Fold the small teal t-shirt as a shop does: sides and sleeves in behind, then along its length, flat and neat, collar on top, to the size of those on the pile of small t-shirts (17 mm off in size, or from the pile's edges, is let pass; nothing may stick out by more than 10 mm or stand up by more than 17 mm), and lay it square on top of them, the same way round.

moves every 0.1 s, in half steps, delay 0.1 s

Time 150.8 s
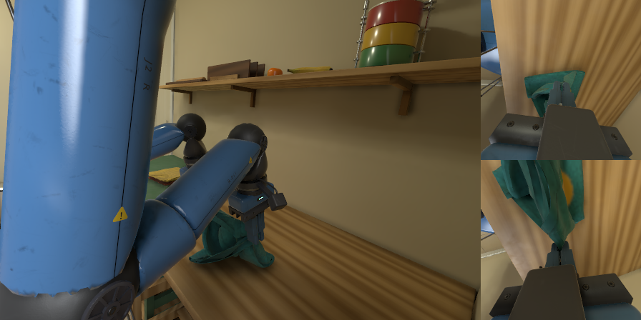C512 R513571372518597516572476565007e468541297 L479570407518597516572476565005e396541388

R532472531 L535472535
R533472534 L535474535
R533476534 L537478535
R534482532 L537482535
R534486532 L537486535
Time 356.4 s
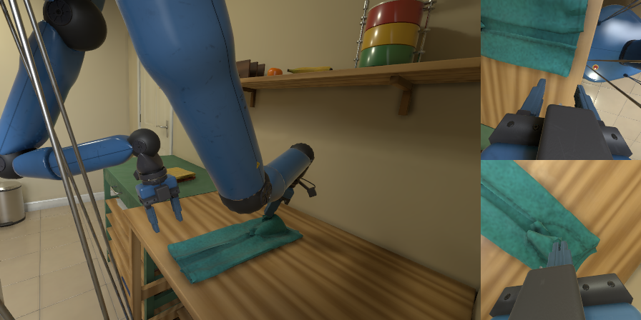C512 R527584430470593519500480598002e502536352 L453583396524597508426524438056e360541386

hold
hold
R500500500
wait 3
R500502500e500492500 L500500500e497492501
Re500482500 L500502500e496480501
Re500474500 Le496472501
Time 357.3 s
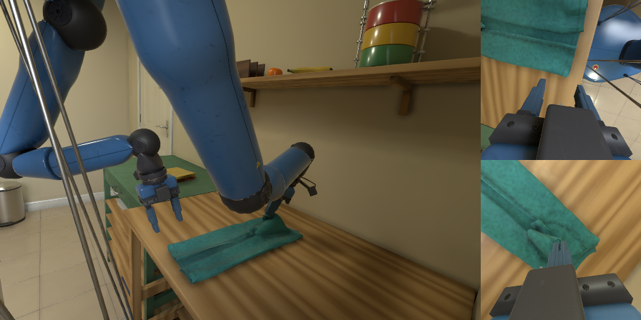C512 R527584431470593519500480598002e502534352 L453583396524597508426524438056e360539386

Re498470499 Le494466500
Re500466500 Le496462501
Re500462500 Le496460501
Re500462500 Le496460501
Re501462503 Le497462501
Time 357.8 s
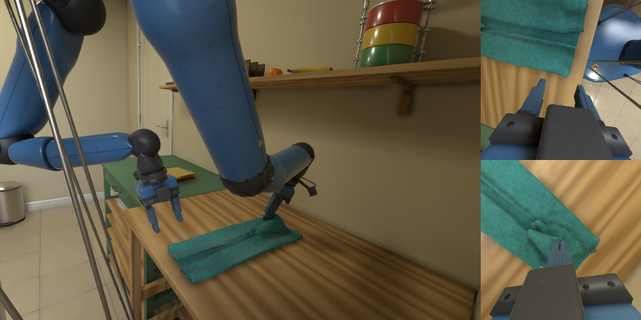C512 R527584430470593519500480598002e502524352 L453583396524597508426524438056e359529386

Re501464503 L500498500e500466500
R500498500e501470503 Le500472500
Re501476503 Le500478500
L500498500
R500498500
